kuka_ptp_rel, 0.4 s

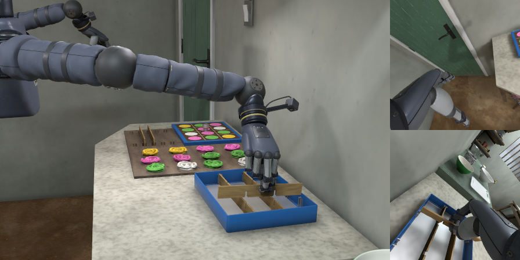R joints 88 48 -104 49 62 -87 102, 597 -590 70, -5 -2 -100, -13 -99 3, 0, tips 15 38 124, 24 52 126, 6 53 124, -10 43 56, -22 42 51. L joints 67 107 -47 126 80 -79 51, 380 480 265, 0 0 -100, -88 -48 0, 96, tips 15 12 123, 21 -106 124, 4 -106 125, -13 -107 122, -28 -104 102. Torso joints 640. Base. Camera 148 -1454 436, 31 92 -24, 95 -32 0

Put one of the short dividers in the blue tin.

R: PTP_REL {A1 -0.92, A2 0.36, A3 0.24, A4 0.72, A5 -0.56, A6 1.48, A7 1.73}
L: PTP_REL {A1 0.02, A2 0.05, A3 0.00, A4 0.04, A5 0.03, A6 0.01, A7 0.00}
